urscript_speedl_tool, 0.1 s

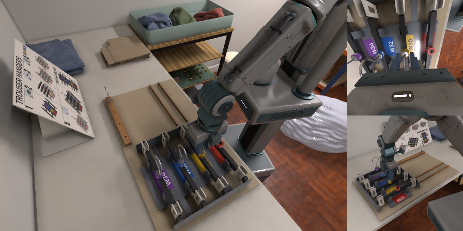R 116 529 331, 1 100 0, 88 0 47, 26. Base. Camera 647, 3 75 66, 100 -4 0

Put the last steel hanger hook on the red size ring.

speedl(in_tool([0.152, -0.004, -0.047, 0.00, 0.01, -0.17]), a=5)
rq_move(195)
set_base([0.000, 0.000, 0.00])
